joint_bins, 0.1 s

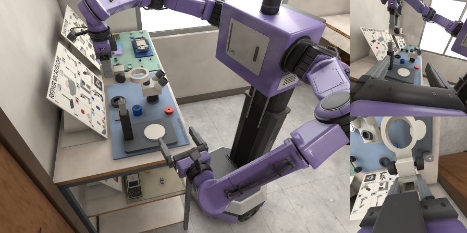R joints 108 26 82 65 -35 -119 -87, 608 -164 1148, 0 0 -100, 25 97 0, 44. L joints 111 47 29 85 63 -92 75, 512 171 1067, -7 -100 0, -100 7 0, 94. Torso joints 812. Base. Camera 739 575 1607, -34 -63 -70, -88 48 0

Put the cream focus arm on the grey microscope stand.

128 120 126 125 128 131 130 91 128 128 128 128 128 128 128 255 128 128 128 128
